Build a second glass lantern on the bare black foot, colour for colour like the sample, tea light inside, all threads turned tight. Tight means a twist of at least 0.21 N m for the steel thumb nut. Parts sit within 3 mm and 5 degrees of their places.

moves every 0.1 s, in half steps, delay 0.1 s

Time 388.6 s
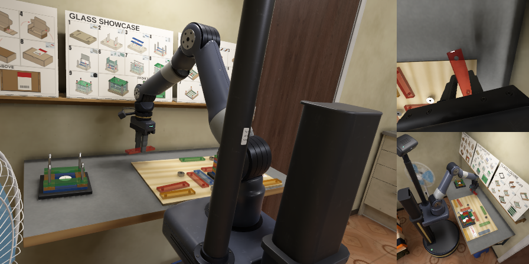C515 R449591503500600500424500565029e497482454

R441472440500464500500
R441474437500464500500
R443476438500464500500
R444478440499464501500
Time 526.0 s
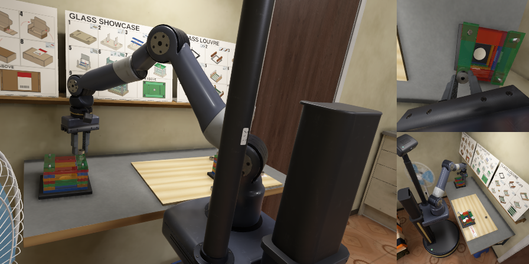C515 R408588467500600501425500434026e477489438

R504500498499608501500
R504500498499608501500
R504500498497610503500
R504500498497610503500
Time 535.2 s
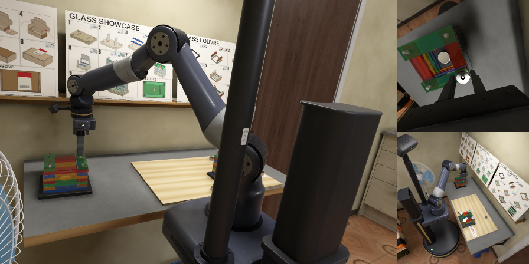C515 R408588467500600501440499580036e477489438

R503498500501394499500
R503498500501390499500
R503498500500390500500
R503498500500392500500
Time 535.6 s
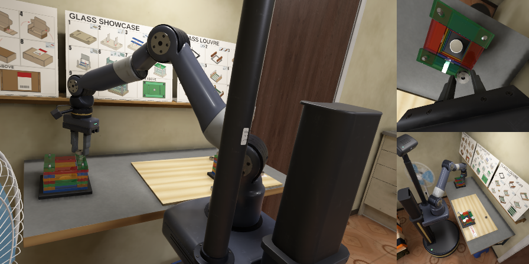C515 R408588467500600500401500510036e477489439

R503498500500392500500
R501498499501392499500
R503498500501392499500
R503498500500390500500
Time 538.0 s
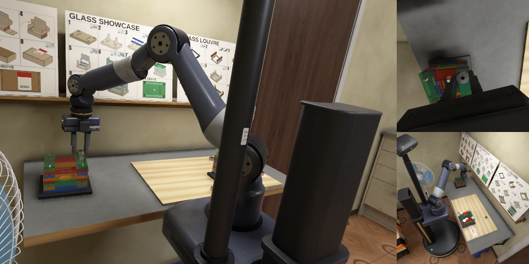C515 R408588467500600500580500560026e477489439

R503498500501512501500
R503498500500552500500
R503498500500590500500
R503498500500606500500
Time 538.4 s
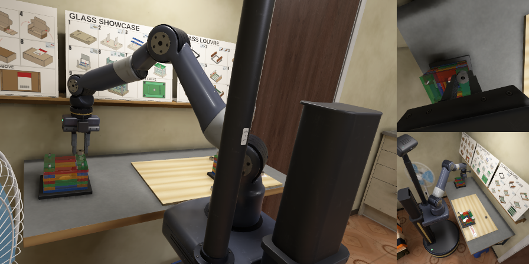C515 R408588467500600500593500537026e477489438

R503498500499608501500
R503500500499608501500
R504500501499610501500
R504500501499608501500
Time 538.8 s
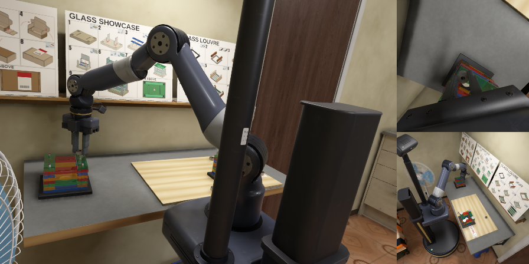C515 R408588467500600500590500457026e477489439

R504500501499610501500
R504498501499610501500
R503498500499610501500
R503498500499608501500
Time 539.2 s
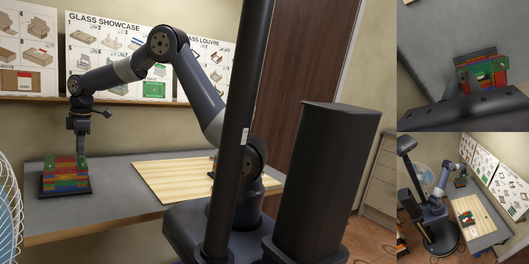C515 R408588467500600500539500408026e477489439

R503498500499608501500
R504498501499610501500
R504498501499610501500
R503498500499608501500
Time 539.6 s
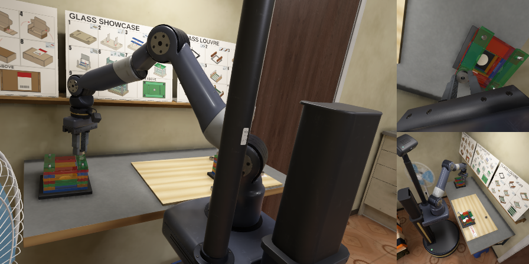C515 R408588467500600501449500414026e477489438

R503500500497610500500
R503500500499610501500
R503500500499610501500
R503500500499610501500
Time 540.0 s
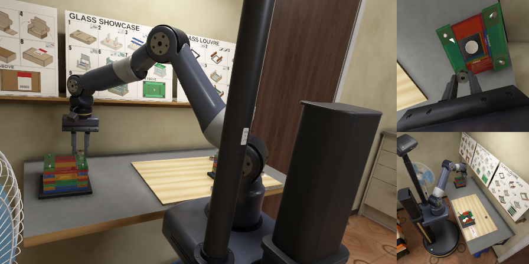C515 R408588467500600501405501469026e477489438

R503500500499602501500
R503500500499578501500
R503498500500480500500
hold
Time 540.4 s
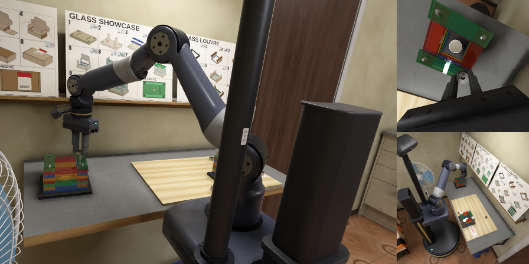C515 R408588467500600500407500536026e477489439

hold
hold
hold
R501498499500498500512
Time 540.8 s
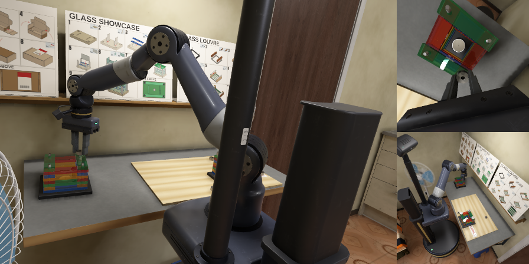C515 R408588467500600500402500520026e477489439

hold
hold
R503498500
hold
hold
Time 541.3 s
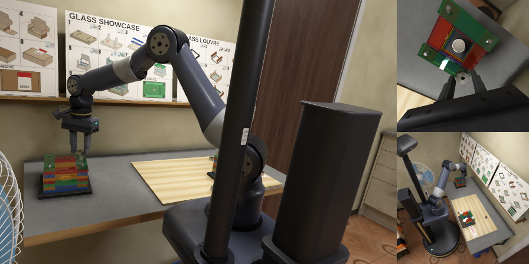C515 R408588467501600500402501519038e477489439

R506482500
R510466501500498500500
R531464502500490500500
R552474502500482500505
R567484502501474501500
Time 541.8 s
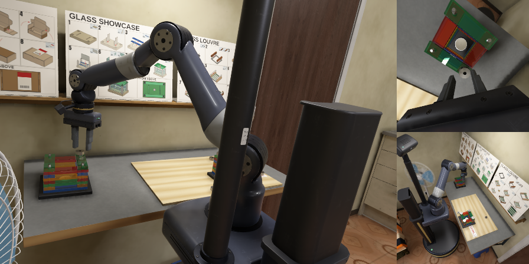C515 R410583467501600500401501516038e480486438

R572490502500466500500
R574496503500464500500
R571500503501464499500
R574502503501464499500
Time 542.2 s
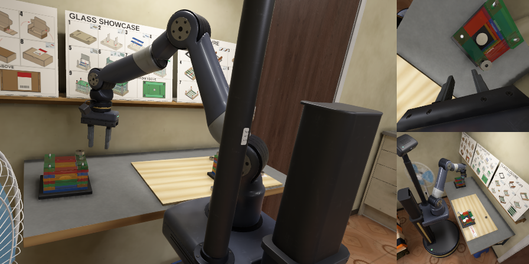C515 R425581467500600500400500492043e491478436

R574502503500464500500
R574504503500464500500
R574506503501464499500
R572506505501464499500
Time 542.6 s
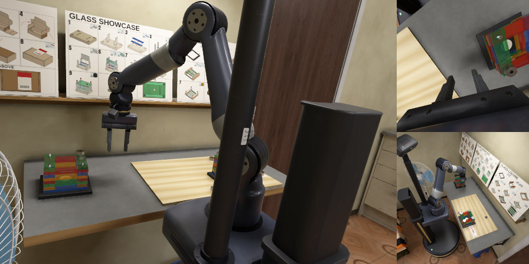C515 R443582468500600501408500462043e503471434

R572506505500464500500
R572508505500464500500
R574510503501464499500
R572510502500464497500
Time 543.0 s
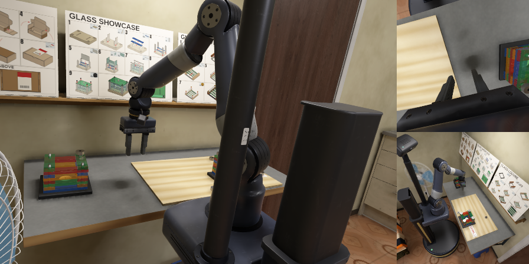C515 R459584469499600501422500438043e512468432

R574510503500464497500
R572510505500464500500
R574512503500464500500
R571514503501466499500
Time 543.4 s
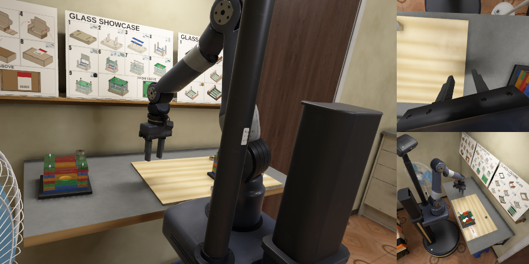C515 R475586469499600500442500419043e520466431

R571514503501464499500
R572514505501464499500
R572514505501464499500
R572516505500464500500
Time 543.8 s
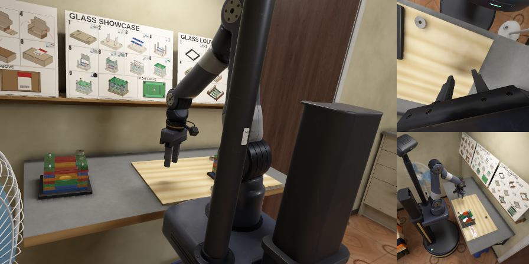C515 R490589470499600501466500406043e525464429

R572518505499464499500
R574518503500464497500
R571518503501464499500
R571520503501464499500
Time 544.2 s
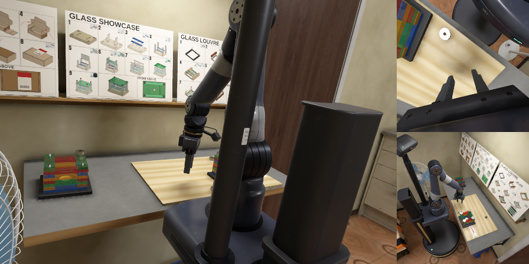C515 R504593470499600500490500401043e528464429

R572522505501464499500
R572524505501464499500
R569526505500466497500
R555522502500476497500
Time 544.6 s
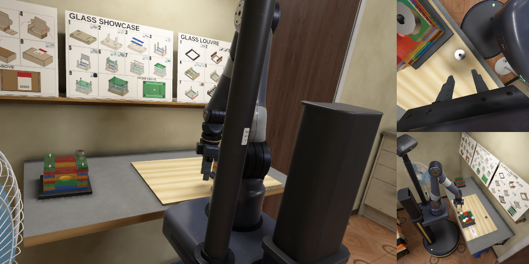C515 R521598471499600500520500402043e532465434

R540516502501488499500
R523508502
hold
hold
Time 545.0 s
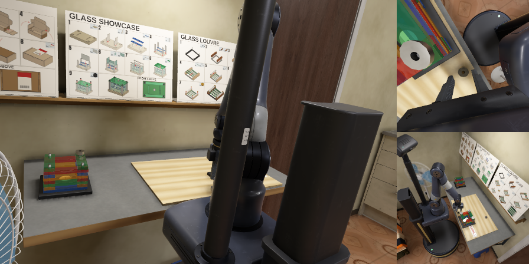C515 R529601471499600500528500404043e534465437

R500500500
hold
hold
R499502499
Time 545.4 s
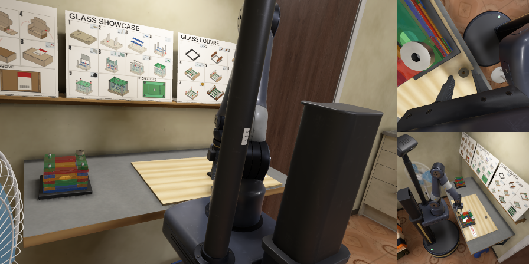C515 R529601471500600500528500404043e534465437

hold
hold
hold
R499512499
R499524499
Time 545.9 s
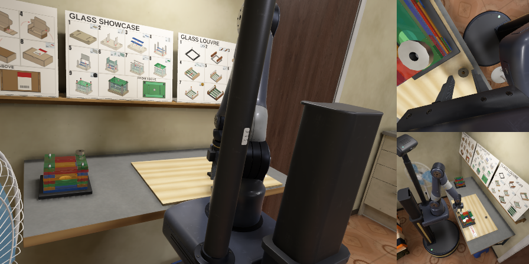C515 R528603471500600500528500404043e533466439

R500530500
R500530500
R500520500
R500510500
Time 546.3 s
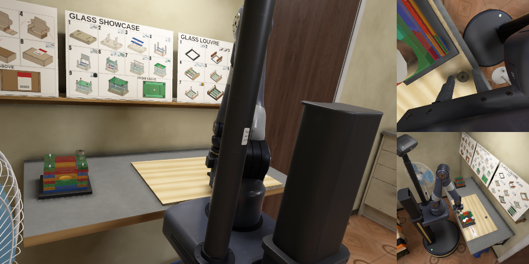C515 R528609471500600500528500404043e532469447

hold
hold
R500500500499500499475
hold
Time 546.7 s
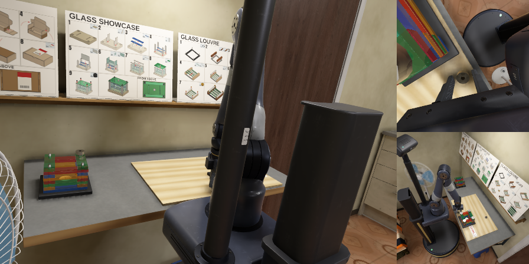C515 R528609471500600500528500404037e531469448

hold
hold
hold
hold
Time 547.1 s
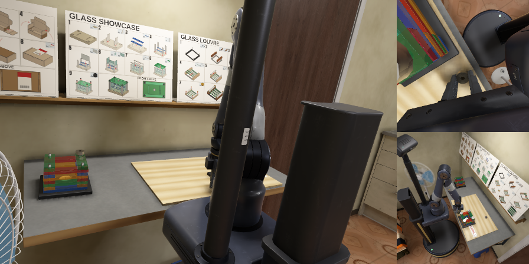C515 R528609471500600500528499404026e531469448

R501480501
R497462500501498501500
R477456495501494501500
R450460492500488500500
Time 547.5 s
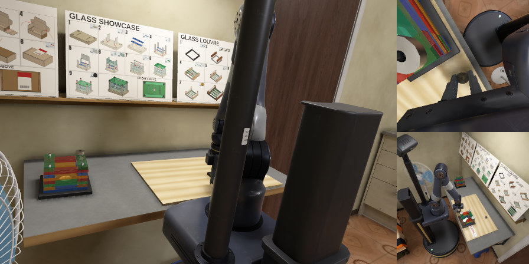C515 R526603471500600500530500405026e532466439

R428464493500476500500
R415466489500468500500
R409468489499464501500
R409472489499464501500
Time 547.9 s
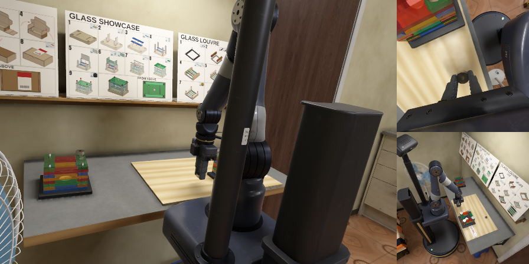C515 R508595469501600501550500414026e529464430

R409474489499464501500
R408476488499462501500
R409476489499462501500
R408478490499462501500
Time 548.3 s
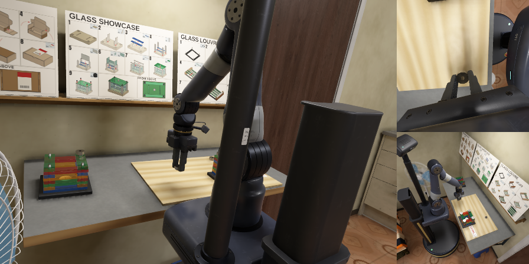C515 R488590467501600501572500431026e524464428

R409480489499464501500
R409480489499464501500
R408480490499462501500
R411482490499462501500
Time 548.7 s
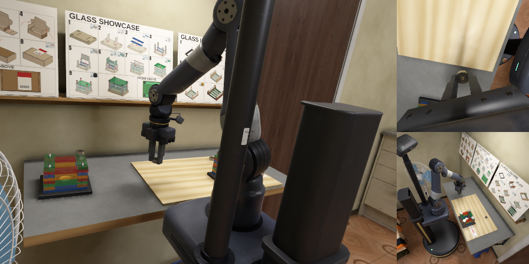C515 R468585465501600500589499454026e516466430

R409484489501464501500
R411484490501464501500
R412486489499464501500
R412488489499464501500
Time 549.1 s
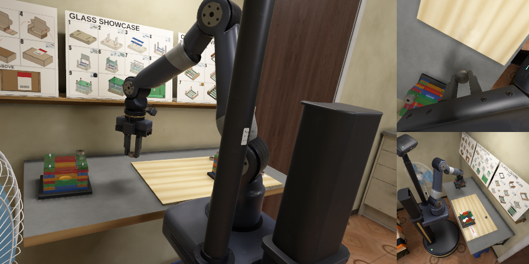C515 R451582463501600501597500477026e509468431

R412488489500464500500
R411488490500464500500
R412492492499464501500
R412494489500464503500
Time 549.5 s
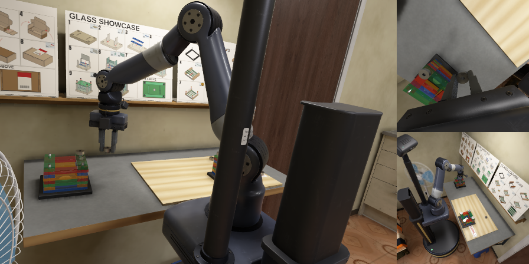C515 R428580460501600500600499508026e493475433

R412494489501464501500
R413496490500464500500
R413502490499464501500
R413506490500464503500
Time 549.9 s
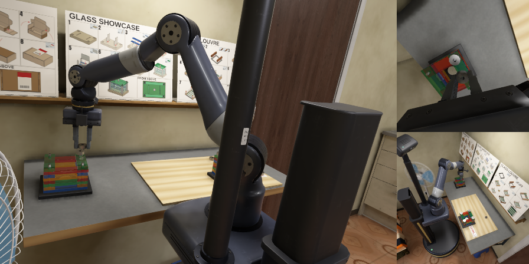C515 R410580459501600500595499532026e484482433

R415508489501464501500
R419512490500468500500
R436514492499478501500
R456512494500488503500
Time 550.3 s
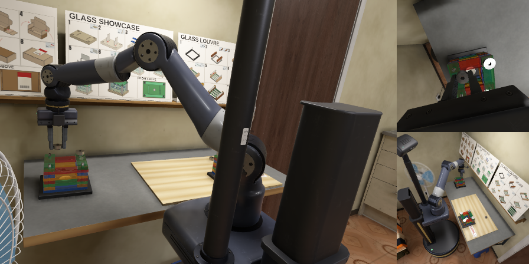C515 R390583456501600500583499556026e468498434

R480506498
R496500499
hold
hold
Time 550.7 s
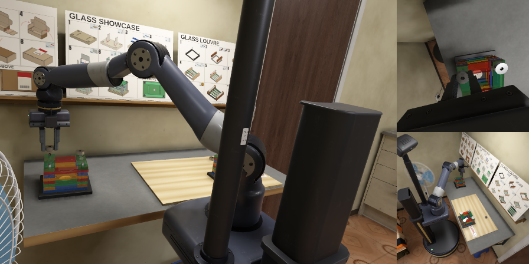C515 R387584456500600500582500557026e466500434

hold
hold
hold
R504496498
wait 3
R501504501
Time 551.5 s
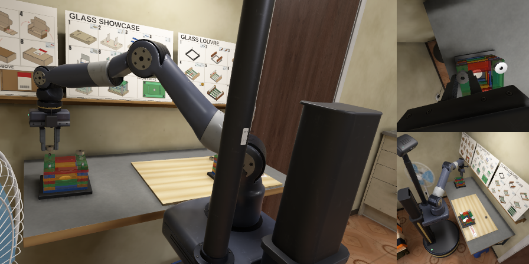C515 R387584456500600500582500557026e466500434

R501512501
R501512501
R503506500
R503502500
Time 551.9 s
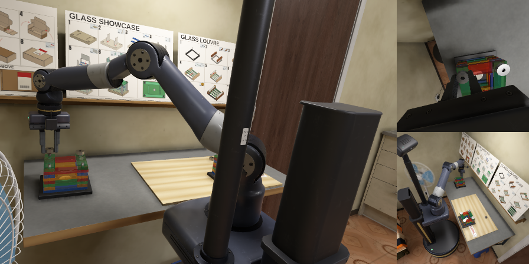C515 R387586456500600500582500557026e465501434

R503502500500508500500
R501500499500544500500
R501500499500584500500
R501500499499602501500
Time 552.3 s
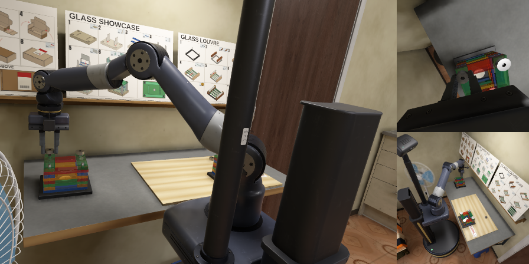C515 R387587456500600500596500527026e465501434

R501498501499606501500
R501498501500606500500
R501498501500606500500
R501498501499604501500
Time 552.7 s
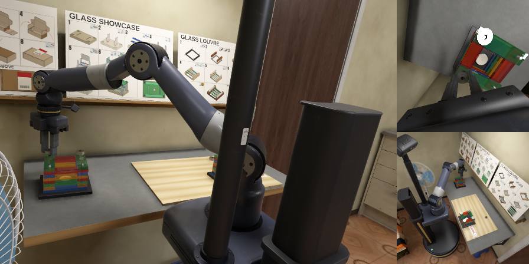C515 R387587456500600500586500449026e465501434

R501498501499604501500
R503498500500606500500
R503498500500606500500
R503498500499606501500
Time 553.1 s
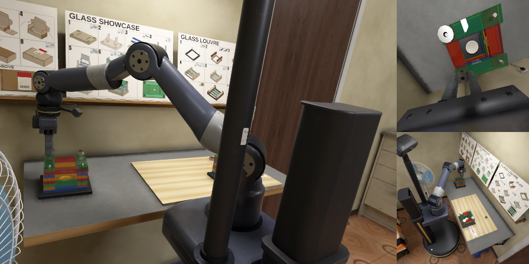C515 R387587456500600500523500403026e465501434

R503498500499606501500
R503496500500604500500
R503498500499606499500
R503498500499604501500
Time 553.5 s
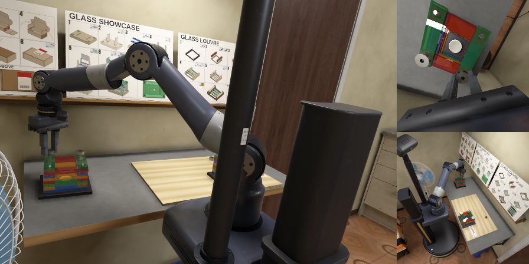C515 R387587456501600500445500416026e465502435

R503498500499604501500
R503496500499606501500
R503498500500606500500
R503498500500606500500
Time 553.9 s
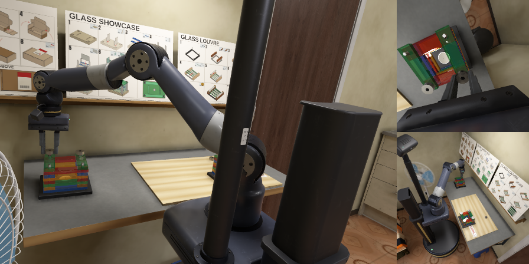C515 R387587457500600500402500481026e465501435

R503498500499604501500
R503498500499606501500
R503498500499606501500
R501498499500606500500
